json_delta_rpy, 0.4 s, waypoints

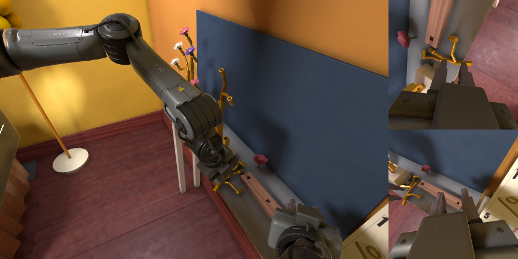R 585 -284 220, 73 46 -51, 59 -80 12, 32. L 550 -60 99, 39 7 -92, -90 -17 -40, 26. Base. Camera 304 -388 616, 32 70 -64, 90 -43 -3

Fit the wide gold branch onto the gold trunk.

{"right": {"position": {"x": -0.2, "y": -2.8, "z": -0.4}, "rotation": {"roll": 0.1, "pitch": -0.3, "yaw": -0.3}}, "left": {"position": {"x": 22.0, "y": -6.6, "z": -42.6}, "rotation": {"roll": 1.1, "pitch": -1.0, "yaw": -1.4}}, "base": {"forward": 0.0, "left": 0.3, "turn_left": 0.0}}
